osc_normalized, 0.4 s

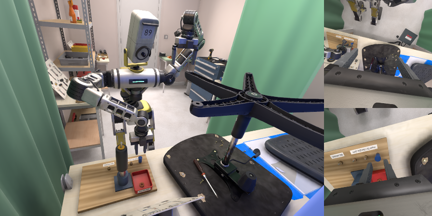R 429 -55 105, 0 0 -100, 1 100 0, 33. L 261 211 533, 0 0 -100, 0 100 0, 110. Base. Camera 1002 -207 707, -80 35 -49, 35 93 9

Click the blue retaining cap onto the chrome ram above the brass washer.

[-0.001, -0.002, -0.115, 0.000, 0.000, 0.000, 0.41, 0.000, 0.000, 0.000, 0.000, 0.000, 0.000, -1.00, 0.000, 0.000, 0.000]
